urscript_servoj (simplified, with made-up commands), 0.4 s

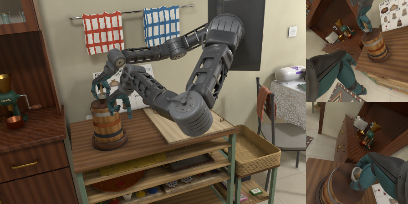R joints 62 1 -66 63 26 -72 50, 659 67 267, -1 -3 -100, 99 12 -1, 35, tips 15 20 124, 24 69 125, 7 71 125, -10 43 56. L joints 10 60 -24 129 38 -69 38, 462 260 269, -1 -1 -100, -99 17 1, 55, tips 15 1 125, 15 -94 126, 6 -44 74, -10 -40 66. Torso joints 537. Base. Camera -45 1188 749, 33 -86 -38, -94 -32 -8
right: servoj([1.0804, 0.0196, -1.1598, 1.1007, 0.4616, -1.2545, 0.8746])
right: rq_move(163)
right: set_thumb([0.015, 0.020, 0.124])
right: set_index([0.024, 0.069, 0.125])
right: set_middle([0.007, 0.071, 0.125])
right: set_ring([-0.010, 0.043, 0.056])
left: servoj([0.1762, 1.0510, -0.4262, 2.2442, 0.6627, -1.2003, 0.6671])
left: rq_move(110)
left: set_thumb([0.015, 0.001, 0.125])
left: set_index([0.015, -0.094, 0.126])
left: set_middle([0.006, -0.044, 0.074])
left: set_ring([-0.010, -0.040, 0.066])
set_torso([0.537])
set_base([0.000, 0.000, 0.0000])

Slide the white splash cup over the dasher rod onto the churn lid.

right: servoj([1.0815, 0.0197, -1.1590, 1.1020, 0.4619, -1.2565, 0.8742])
right: rq_move(143)
right: set_thumb([0.015, 0.016, 0.124])
right: set_index([0.023, 0.073, 0.125])
right: set_middle([0.007, 0.076, 0.126])
left: set_thumb([0.015, 0.000, 0.124])
set_base([0.000, 0.000, -0.0001])
